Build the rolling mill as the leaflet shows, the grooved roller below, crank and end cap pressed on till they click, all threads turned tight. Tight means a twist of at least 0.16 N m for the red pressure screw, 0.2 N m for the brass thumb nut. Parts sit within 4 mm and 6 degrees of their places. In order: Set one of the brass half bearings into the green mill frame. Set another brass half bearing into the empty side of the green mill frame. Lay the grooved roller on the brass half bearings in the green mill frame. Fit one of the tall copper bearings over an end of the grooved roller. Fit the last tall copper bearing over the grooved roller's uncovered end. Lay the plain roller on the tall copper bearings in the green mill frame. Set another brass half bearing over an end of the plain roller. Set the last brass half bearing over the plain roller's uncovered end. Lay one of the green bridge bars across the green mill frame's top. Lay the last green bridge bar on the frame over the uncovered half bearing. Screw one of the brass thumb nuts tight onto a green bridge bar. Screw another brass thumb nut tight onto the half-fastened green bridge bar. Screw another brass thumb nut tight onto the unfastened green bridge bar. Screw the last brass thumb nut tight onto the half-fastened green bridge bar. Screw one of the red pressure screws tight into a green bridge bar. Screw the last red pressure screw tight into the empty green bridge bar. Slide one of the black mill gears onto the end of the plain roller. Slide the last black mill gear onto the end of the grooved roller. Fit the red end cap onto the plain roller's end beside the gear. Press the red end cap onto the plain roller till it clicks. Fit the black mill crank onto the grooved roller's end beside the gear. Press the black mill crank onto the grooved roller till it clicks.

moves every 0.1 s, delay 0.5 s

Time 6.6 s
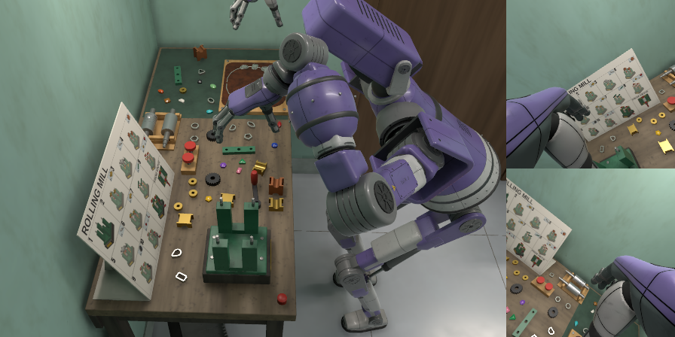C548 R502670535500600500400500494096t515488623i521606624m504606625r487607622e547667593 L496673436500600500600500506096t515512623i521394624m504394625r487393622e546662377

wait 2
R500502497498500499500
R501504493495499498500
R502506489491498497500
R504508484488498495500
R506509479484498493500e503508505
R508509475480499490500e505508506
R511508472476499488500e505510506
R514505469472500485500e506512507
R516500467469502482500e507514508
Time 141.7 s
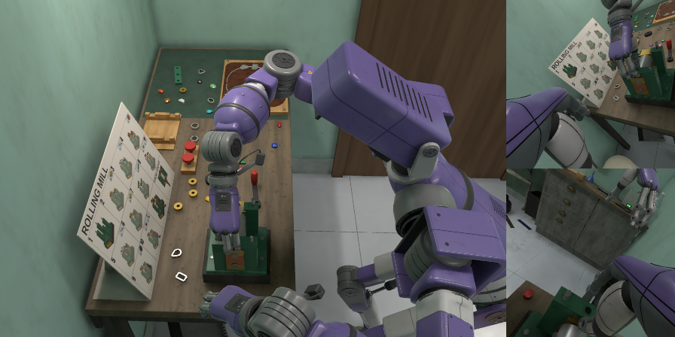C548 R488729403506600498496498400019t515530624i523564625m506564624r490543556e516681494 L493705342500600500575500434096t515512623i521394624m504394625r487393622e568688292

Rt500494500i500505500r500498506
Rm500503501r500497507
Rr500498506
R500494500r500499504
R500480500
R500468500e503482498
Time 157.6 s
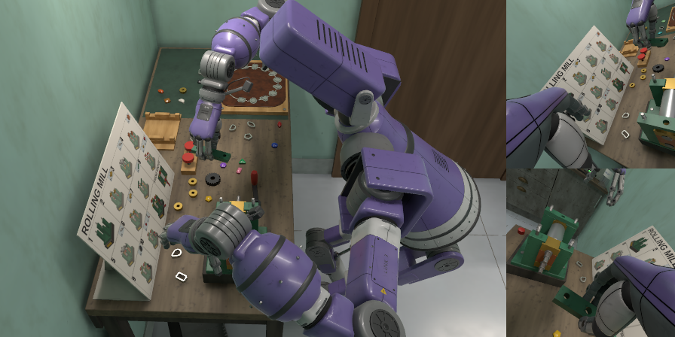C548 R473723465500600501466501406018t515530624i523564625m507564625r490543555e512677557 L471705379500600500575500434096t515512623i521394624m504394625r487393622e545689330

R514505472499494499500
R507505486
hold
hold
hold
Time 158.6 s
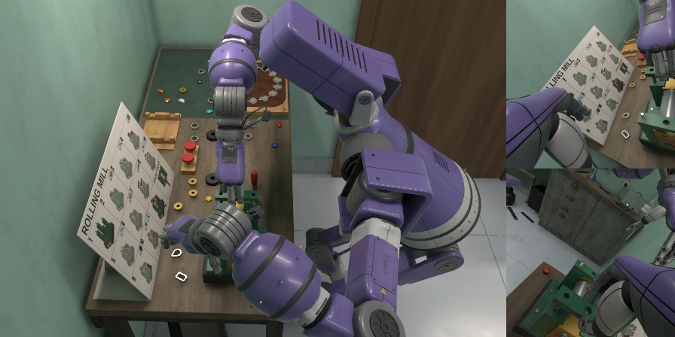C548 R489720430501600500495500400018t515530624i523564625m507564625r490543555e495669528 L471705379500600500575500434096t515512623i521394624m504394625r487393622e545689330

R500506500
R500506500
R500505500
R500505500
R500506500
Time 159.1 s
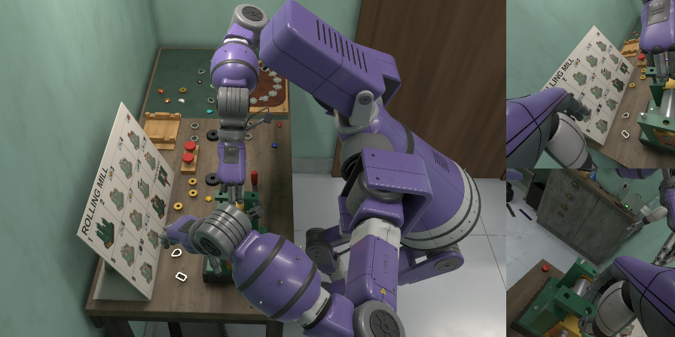C548 R489721430497600499495499400018t515530624i523564625m507564625r490543555e496669529 L471705379500600500575500434096t515512623i521394624m504394625r487393622e545689330

R500506500
R500506500
R501506500
R500499500
hold
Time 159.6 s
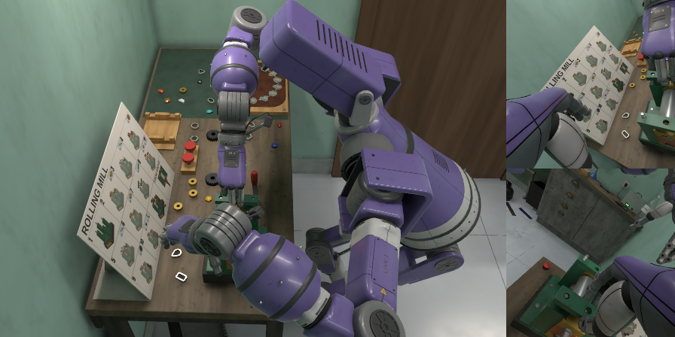C548 R489725430497600499495499400018t515530624i523564625m507564625r490543555e495671529 L471705379500600500575500434096t515512623i521394624m504394625r487393622e545689330

hold
hold
hold
hold
R501500502
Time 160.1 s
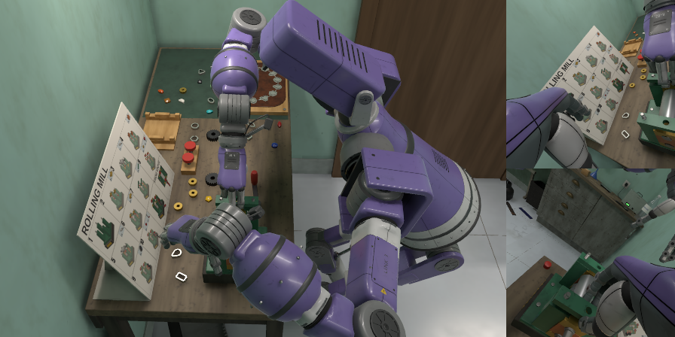C548 R489726430497600499495499400018t515530624i523564625m507564625r490543555e495672529 L471705379500600500575500434096t515512623i521394624m504394625r487393622e545689330

R501501503501500501500
R501501501
R500500499
R500500501
R499499502
R499500501
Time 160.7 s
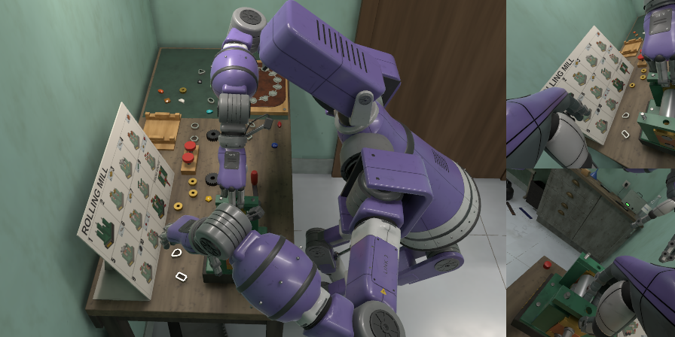C548 R489726431497600499495499400018t515530624i523564625m507564625r490543555e495672529 L471705379500600500575500434096t515512623i521394624m504394625r487393622e545689330

R500500499t502522492m499487495
R500500501
R501499502
R501499501
R501499499
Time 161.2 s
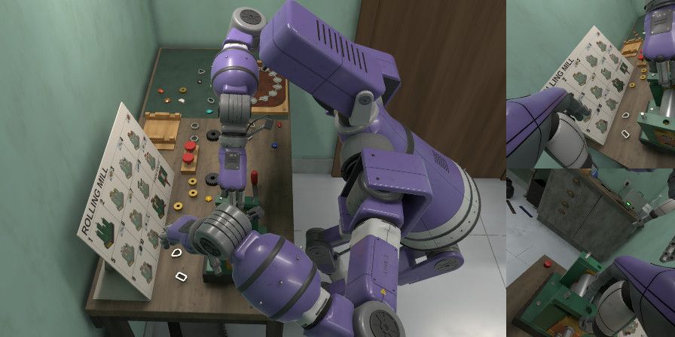C548 R489726431496600500495500400018t515531624i523564625m507564625r490543555e495672529 L471705379500600500575500434096t515512623i521394624m504394625r487393622e545689330

R500500500
hold
R499500501
hold
R500499501
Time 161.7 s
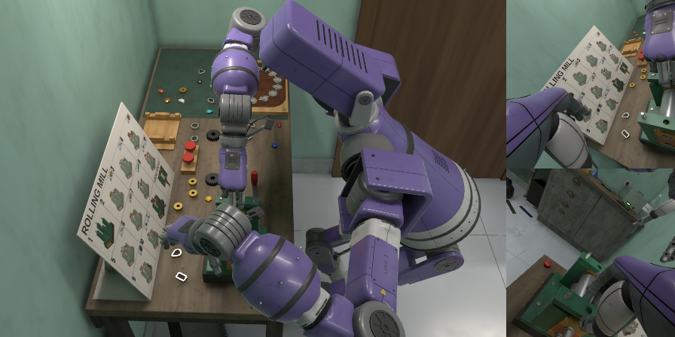C548 R489726431496600500495500400018t515531624i523564625m506564625r490543555e495672529 L471705379500600500575500434096t515512623i521394624m504394625r487393622e545689330

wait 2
R500500501
R500502501
R500504501
R500505501
R500507501
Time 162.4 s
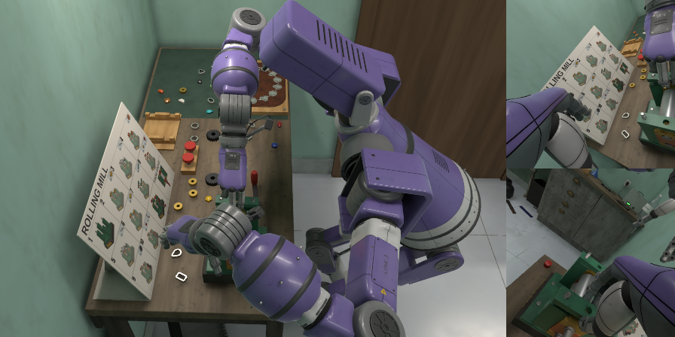C548 R489726431496600500495500400018t515531624i523564625m506564625r490543555e495672529 L471705379500600500575500434096t515512623i521394624m504394625r487393622e545689330

R500499500
hold
R500496501
hold
hold
hold
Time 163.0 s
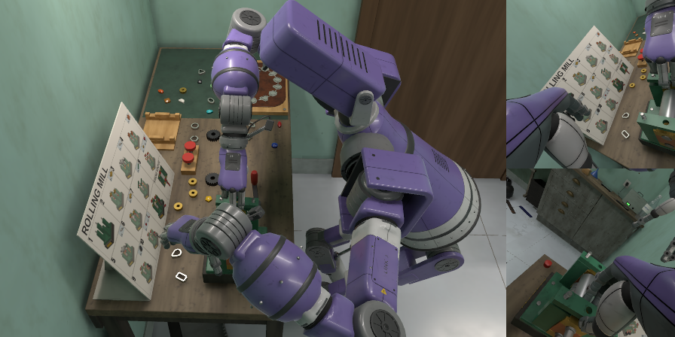C548 R489727431496600500495499400018t515531624i523564625m506564625r490543555e495672529 L471705379500600500575500434096t515512623i521394624m504394625r487393622e545689330

R500500502499500499500
R500500503
R500500501
R500500499
R500500501
R499499503
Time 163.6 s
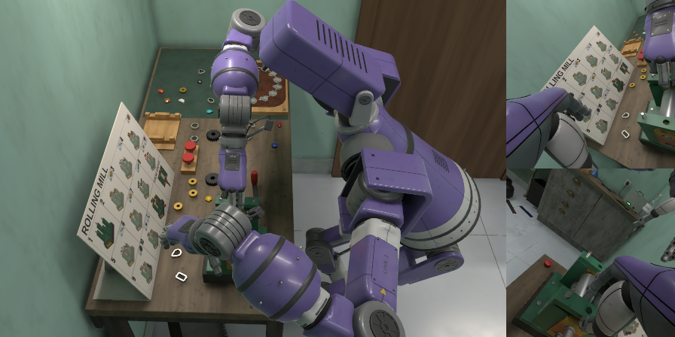C548 R489727431496600500495500400018t515531624i523564625m506564625r490543555e495672529 L471705379500600500575500434096t515512623i521394624m504394625r487393622e545689330

R499499501
R500499499
R500499501
R501499502
R501500501
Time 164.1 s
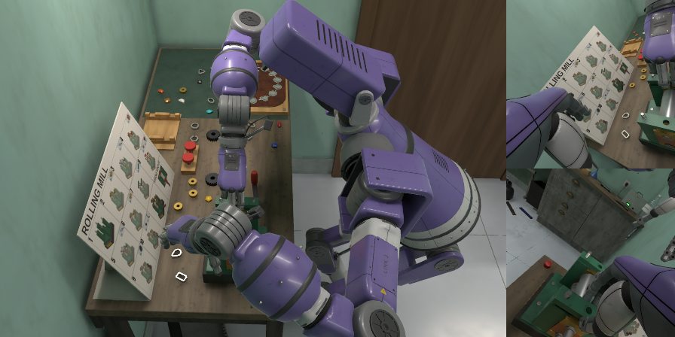C548 R489727431497600499495499400018t515531624i523564625m506564626r490543555e494673529 L471705379500600500575500434096t515512623i521394624m504394625r487393622e545689330

R501500499
R500499500
R500499501
hold
hold
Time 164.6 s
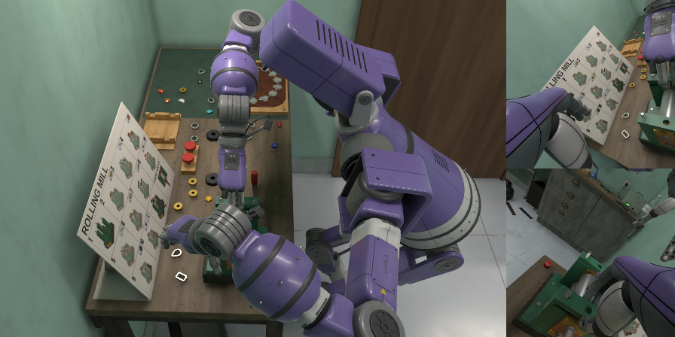C548 R489727431497600499495499400018t515531624i523564625m506564626r490543555e495673529 L471705379500600500575500434096t515512623i521394624m504394625r487393622e545689330

R500499501
hold
Rt503522493m499486494
R500500501
R500501501
R500503501
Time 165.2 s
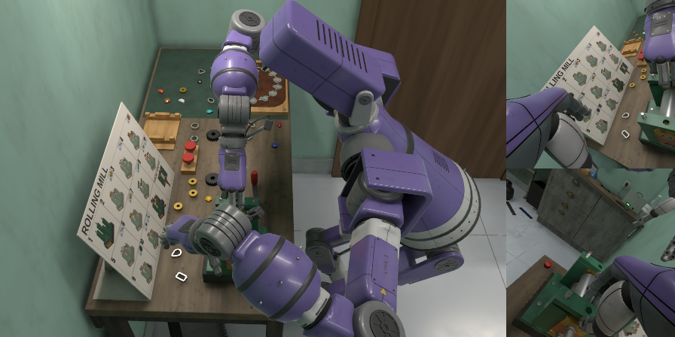C548 R489727431497600499495499400018t515531624i523564625m506564626r490543555e494673529 L471705379500600500575500434096t515512623i521394624m504394625r487393622e545689330

R500505501
R500505501
R500503501
hold
hold
R500502501t502514496i499492498m500492497
